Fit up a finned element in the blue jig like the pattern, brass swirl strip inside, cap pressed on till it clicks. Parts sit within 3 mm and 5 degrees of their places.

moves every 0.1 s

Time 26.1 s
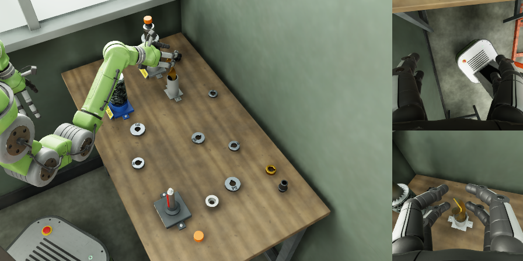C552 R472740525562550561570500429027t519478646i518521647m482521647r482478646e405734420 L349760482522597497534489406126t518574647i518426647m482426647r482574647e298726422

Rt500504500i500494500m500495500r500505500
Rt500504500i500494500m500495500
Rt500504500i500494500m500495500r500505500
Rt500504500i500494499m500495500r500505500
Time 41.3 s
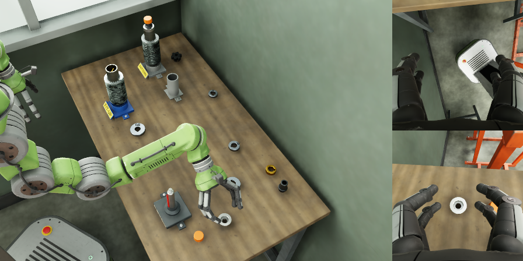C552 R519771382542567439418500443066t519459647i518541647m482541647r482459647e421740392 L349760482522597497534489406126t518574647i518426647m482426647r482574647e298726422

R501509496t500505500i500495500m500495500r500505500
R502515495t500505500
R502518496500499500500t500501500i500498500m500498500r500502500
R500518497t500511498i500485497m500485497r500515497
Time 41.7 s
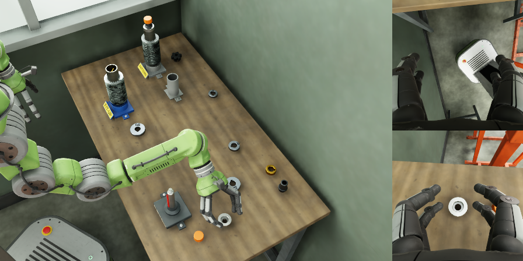C552 R520778380542567439418500443057t519463647i518536647m482537647r482463647e421742392 L349760482522597497534489406126t518574647i518426647m482426647r482574647e298726422

R499514499t500502500i500498500m500498500r500502500
R499510500t500505500i500495500m500495500r500505500
R499506500t500504501i500497501m500497501r500503501
Rt500505500m500496500
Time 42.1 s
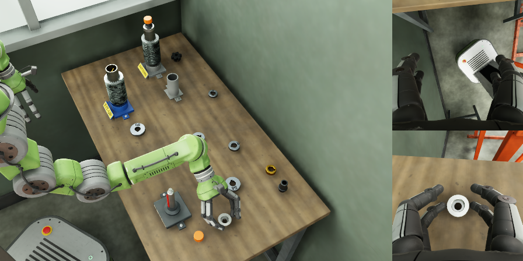C552 R520783380543567439418500443044t519470647i518530647m482530646r482470646e421742391 L349760482522597497534489406126t518574647i518426647m482426647r482574647e298726422

Rt500505500i500495500m500496500r500504500
Rt500505500i500495500m500501500r500499500
Rt500505500i500495500r500499500
Rt500505500i500495500
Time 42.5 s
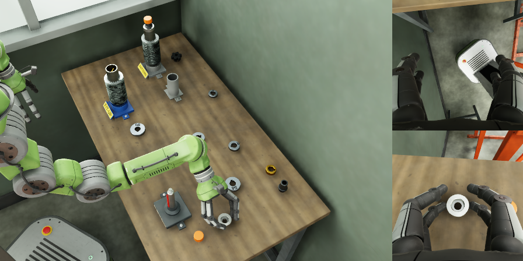C552 R520783380543567439418500443031t519476647i518523647m482529646r482471646e421742391 L349760482522597497534489406126t518574647i518426647m482426647r482574647e298726422

Rt500505500i500495500
Rt500505500i500495500
Rt500505500i500495500
Rt500505500i500495500
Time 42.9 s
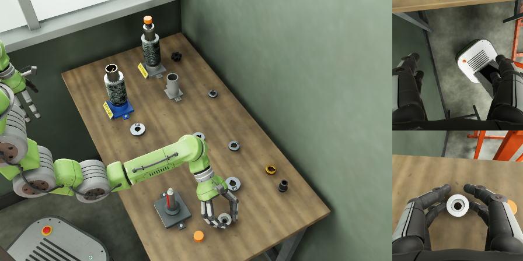C552 R520783380543567439418500443019t519483647i518518647m482529646r482471646e421742391 L349760482522597497534489406126t518574647i518426647m482426647r482574647e298726422

Rt500505500i500495500
Rt500505500i500495500
Rt500505500i500495500
Rt500505500i500495500
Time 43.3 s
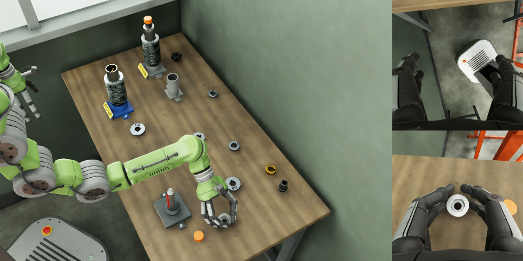C552 R520783380543567439418500443008t519489647i518512647m482529646r482471646e421742391 L349760482522597497534489406126t518574647i518426647m482426647r482574647e298726422

Rt500505500i500495500
Rt500505500i500495500
Rt500504500i500495500
Rt500511494i500484492m500482495r500518495
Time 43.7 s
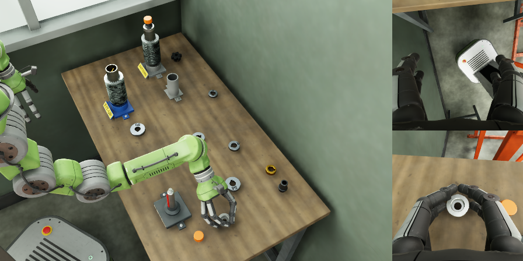C552 R520783380543567439418500443000t519494647i518508647m482529646r482471646e421742391 L349760482522597497534489406126t518574647i518426647m482426647r482574647e298726422

Rt500502499i500497499m500498500r500502500
Rt500505498i500493497m500495499r500505499
Rt500504499i500494498m500496500r500504500
Rm500496499r500504499
hold
Rt500503498
Ri500494497
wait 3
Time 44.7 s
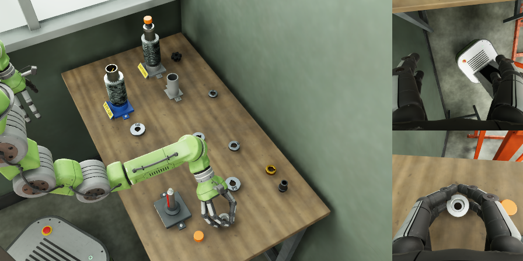C552 R520783380543567439418500443000t519494646i518506647m482528646r482472646e421742391 L349760482522597497534489406126t518574647i518426647m482426647r482574647e298726422

R499495500i500495498
R499490500
R497482503500499500500
R494476508500496500500t500503498i500496498
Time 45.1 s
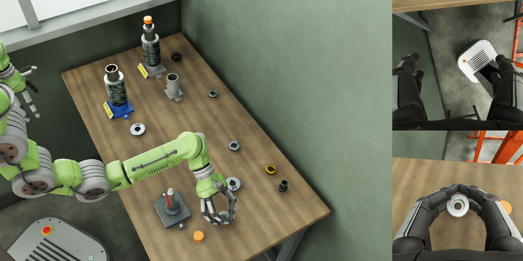C552 R519778381543567440419500442000t519494646i518507647m482528646r482472646e420742391 L349760482522598497534489406126t518574647i518426647m482426647r482574647e298726422

R489473519500492499500
R484475528500489499500
R479477536500485500500t500502499
R476480541500482500500
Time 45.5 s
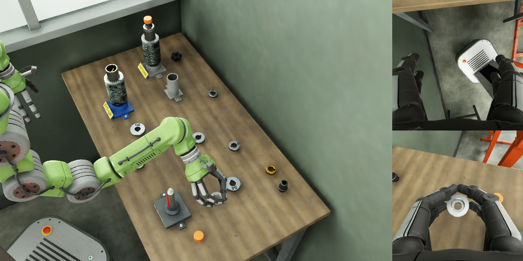C552 R512768394554567449431500427000t519494646i518507646m482528646r482472646e413743392 L349760482522598497534489406126t518574647i518426647m482426647r482574647e298726422

R475482544500481500500
R475483544500481500500
R474483544500481500500
R474483543500481500500
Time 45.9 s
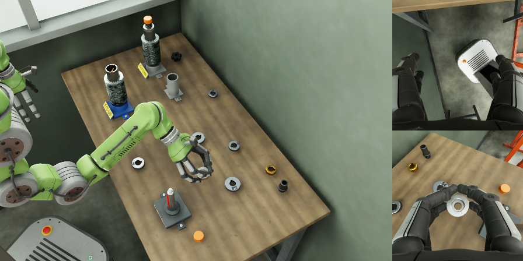C552 R502761413566566466454500411000t519494646i518507646m482528646r482472646e403744391 L349760482522598497534489406126t518574647i518426647m482426647r482574647e298726422

R474483542500481500500
R473483542500481500500
R472483542500481501500
R472482541500480501500
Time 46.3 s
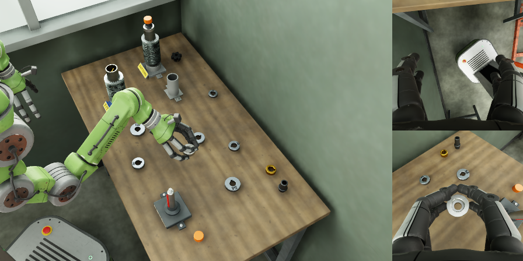C552 R491754432573567485481500402000t519494646i518507646m482528646r482472646e398744390 L349760482522598497534489406126t518574647i518426647m482426647r482574647e298726422

R471483541500480500500e493501499
R471483539501481500500e494501500
R470482539501481500500e495499501
R469482538500480500500e496496502
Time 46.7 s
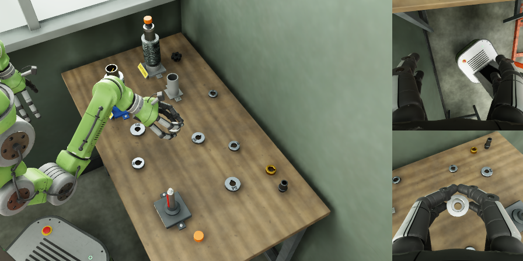C552 R478747449575566506509500400000t519494646i518507646m482528646r482472646e395743390 L349760482522597497534489406126t518574647i518426647m482426647r482574647e298727422

R468483538500480500500e497496503
R467483537500481501500i500497498e498497505
R467483536501481501500
R467482536501480500500t500502499
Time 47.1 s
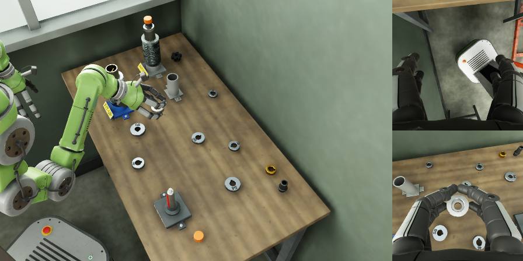C552 R464740466569567527536500407000t519494646i518507646m482528646r482472646e394742392 L349760482522597497534489406126t518574647i518426647m482426647r482574647e298726422

R466482536500480500500
R465482535500481500500
R464483534500481500500
R464483534501480501500
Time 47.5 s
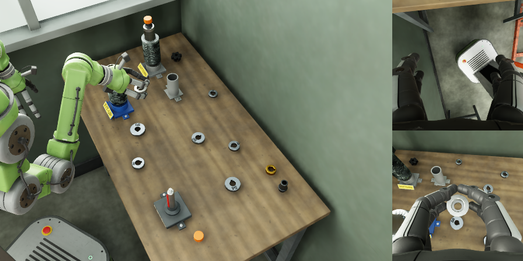C552 R449733482560567545561499421000t519494646i518507646m482528646r482472646e393740396 L349760482522597497534489406126t518574647i518426647m482426647r482574647e298726422

R464482533501480501500
R464482533500481500500
R463483533500481500500
R464486532500481500500
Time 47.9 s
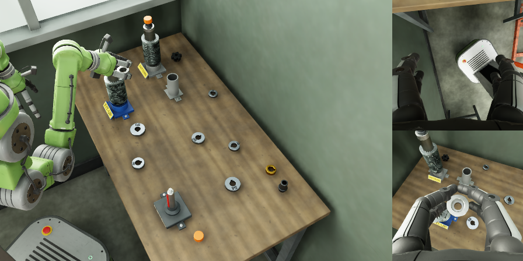C552 R433726497545567559580499441000t519494646i518507646m482528646r482472646e393736403 L349760482522597497534489406126t518574647i518426647m482426647r482574647e298726422

R468491528501483501500
R473497522501486501500
R482504514501490500500
R490508508501494500500
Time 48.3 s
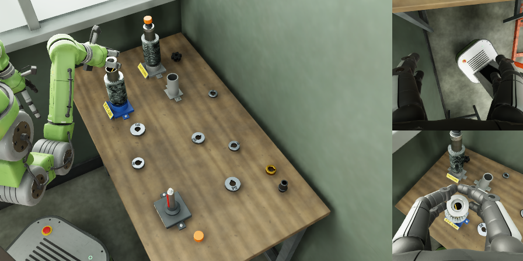C552 R423726506533567567590499456000t519494646i518507646m482528646r482472646e392735407 L349760482522597497534489406126t518574647i518426647m482426647r482574647e298726422

R496508503i500496499
R499505500
R500502498
hold
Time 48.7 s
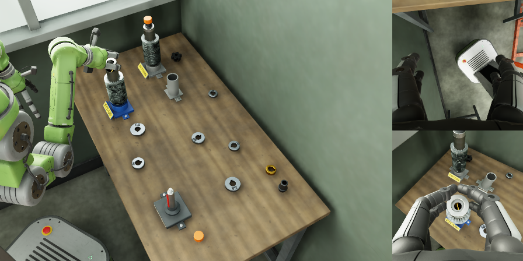C552 R422728506532566567590500457000t519494646i518507646m482528646r482472646e392736406 L349760482522597497534489406126t518574647i518426647m482426647r482574647e298726422

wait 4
R500499498
hold
hold
R499499498
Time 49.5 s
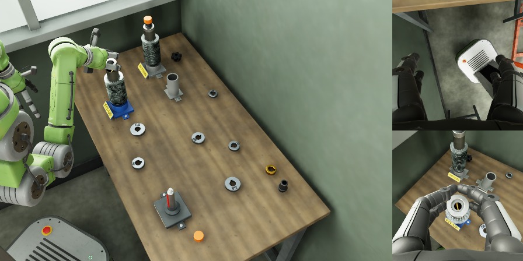C552 R423728506532566567590500457000t519494646i518507646m482528646r482472646e392736406 L349760482522597497534489406126t518574647i518426647m482426647r482574647e298726422

hold
hold
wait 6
R500500499
R500502499
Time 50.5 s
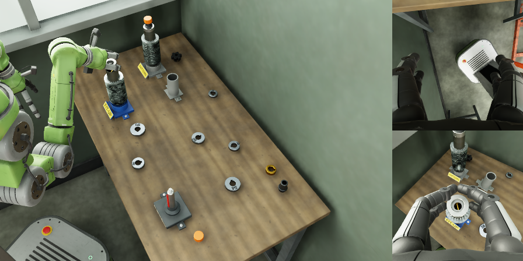C552 R422728506532566567590500457000t519494646i518507646m482528646r482472646e392737406 L349760482522597497534489406126t518574647i518426647m482426647r482574647e298726422

R500504499
R499505499
R499505499
R499504499
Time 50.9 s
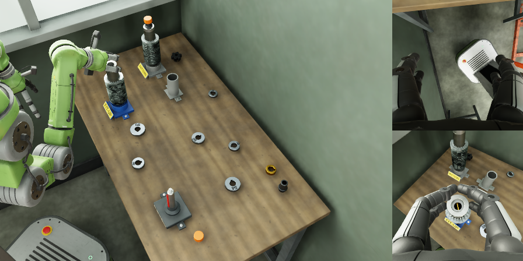C552 R422731506532566567590500457000t519494646i518507646m482528646r482472646e392738404 L349760482522597497534489406126t518574647i518426647m482426647r482574647e298726422

R500503499
R500503499
hold
hold
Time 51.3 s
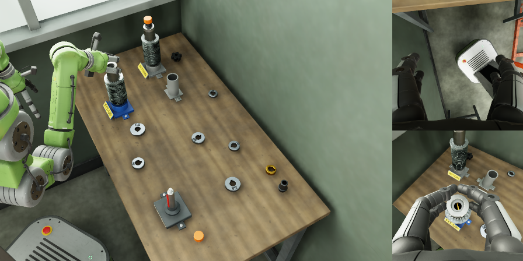C552 R422732506532566567590500457000t519494646i518507646m482528646r482472646e392738404 L349760482522597497534489406126t518574647i518426647m482426647r482574647e298726422

hold
hold
hold
hold
R500500499
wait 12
Rt500496500i500503500m500498500r500502500
Rt500482501i500517501m500503500r500497500
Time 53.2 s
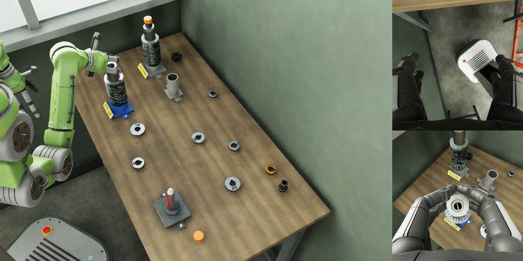C552 R422732506532567567590500457000t519491646i518508646m482528646r482472646e392738404 L349760482522597497534489406126t518574647i518426647m482426647r482574647e298726422

Rt500472501i500529501m500507501r500493501
Rt500475500i500527500m500507500r500493500
hold
Ri500507500
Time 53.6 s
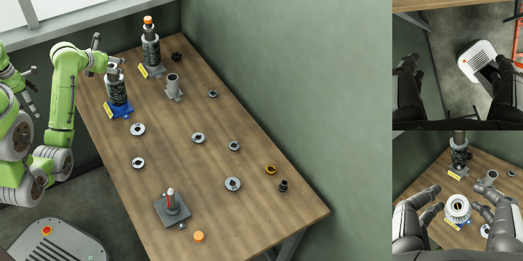C552 R422732506532567567590500457056t519464646i518535647m482535646r482465646e392738404 L349760482522597497534489406126t518574647i518426647m482426647r482574647e298726422

Rt500499500i500502500m500501500r500499500
hold
R500495499t500501500i500499500
R500489499
R505483496500501500500t500501500i500499500
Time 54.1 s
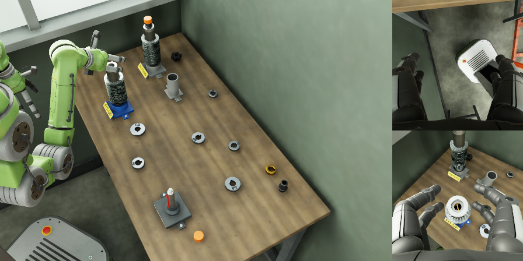C552 R423730506532566567590500457056t519464646i518536647m482535646r482465646e392737405 L349760482522597497534489406126t518574647i518426647m482426647r482574647e298726422

R511480492500502500500t500501500i500498499m500499500r500502500
R521484485500505500500t500505500i500495499m500495500r500505500
R532491478500507500500i500495500
R539501473500509500500t500502500i500497500m500497500r500503500
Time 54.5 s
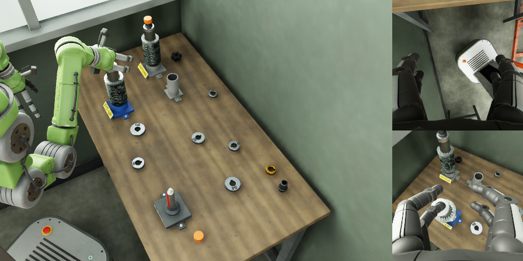C552 R433724499537566565587500450047t519468646i518532646m482531647r482469647e394735405 L349760482522597497534489406126t518574647i518426647m482426647r482574647e298726422

R542508471500510499500t500512497i500482496m500482495r500518495
R544512470500510499500t500503499i500496499m500495499r500505499
R544512470500510499500t500499501i500502501m500502501r500497501
R544513470500511499500
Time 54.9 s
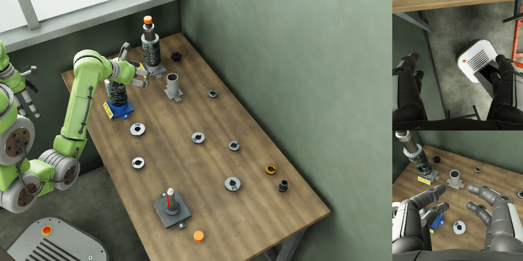C552 R453729486547566559579499438040t519471646i518527646m482526646r482473646e397738398 L349760482522597497534489406126t518574647i518426647m482426647r482574647e298726422

R544514470500511499500
R544514470500511499500r500498500
R543513471500511499500
R543513471500510499500m500501500
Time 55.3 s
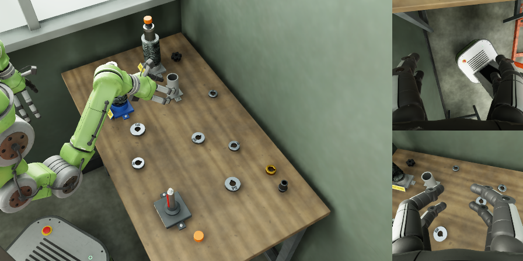C552 R472736474556566551568499427045t519469647i518530647m482530647r482470647e399740394 L349760482522597497534489406126t518574647i518426647m482426647r482574647e298726422

R544513470500510499500
R544513470500511499500
R543512470500511499500
R543512471500510499500
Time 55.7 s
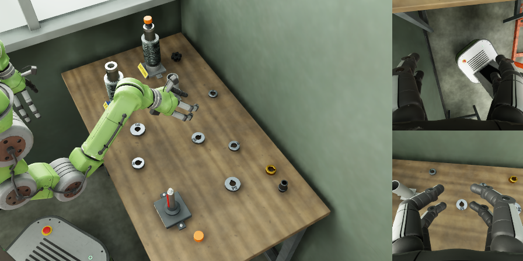C552 R491741461563565542557499418045t519469647i518530647m482530647r482470646e402742392 L349760482522597497534489406126t518574647i518426647m482426647r482574647e298726422

R544513470500510499500
R543513471501510499500
R543513471501511499500
R543512471500511499500
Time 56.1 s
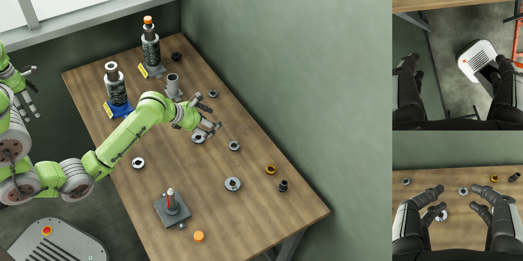C552 R510747449569565533544500410045t519469647i518530647m482530647r482470646e408742392 L349760482522597497534489406126t518574647i518426647m482426647r482574647e298726422

R544512471500511499500
R544512471500510499500
R543513471500510499500
R543513471500510499500
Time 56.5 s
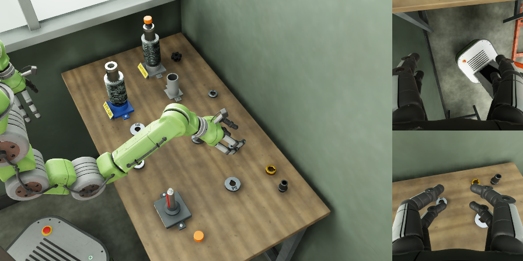C552 R527752438573564524532499405045t519469647i518530647m482530647r482470646e417741393 L349760482522597497534489406126t518574647i518426647m482426647r482574647e298726422

R543512471500510499500
R543512472500511499500
R543512472500511499500
R543512472500510499500
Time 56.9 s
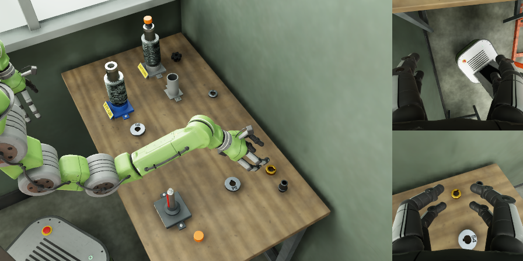C552 R547759425576564513517500401045t519469647i518530647m482530647r482470646e428737393 L349760482522597497534489406126t518574647i518426647m482426647r482574647e298726422

R543511472500510499500
R540510474500509499500
R535509478500508499500
R525506484500506499500
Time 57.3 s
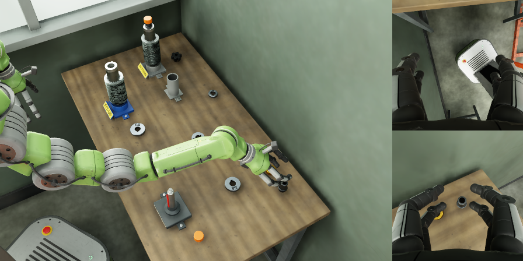C552 R566764413577563502503500400045t519469647i518530647m482530647r482470646e441730393 L349760482522597497534489406126t518574647i518426647m482426647r482574647e298726422

R515503490500504499500
R506500496
R501498499
hold
hold
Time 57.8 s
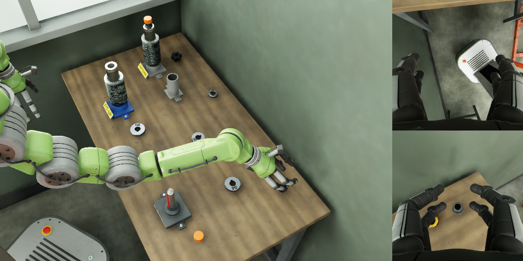C552 R569765411578563500500500400045t519469647i518530647m482530647r482470646e445727393 L349760482522597497534489406126t518574647i518426647m482426647r482574647e298726422

hold
hold
R499498501
R498497502
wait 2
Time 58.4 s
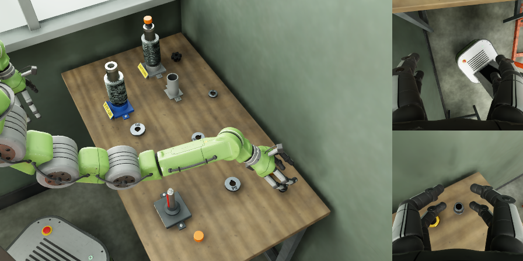C552 R569765412578563500500500400045t519469647i518530647m482530647r482470646e445727393 L349760482522597497534489406126t518574647i518426647m482426647r482574647e298726422

R499499499
hold
R500501499t500505500i500495500m500495500r500504500
R501505499r500505500
R503512499500501500500t500502500i500499500m500499500r500501500
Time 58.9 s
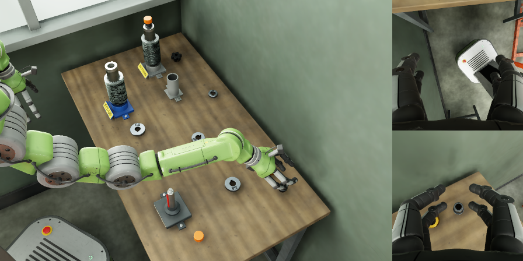C552 R569766411578563500500500400038t519473647i518527647m482527647r482472646e445727393 L349760482522597497534489406126t518574647i518426647m482426647r482574647e298726422

R503518498t500508498i500489497m500489497r500511498
R502521499t500501500i500499500m500499500r500502500
R500519499
R499515500t500502501i500499501m500499501r500501501
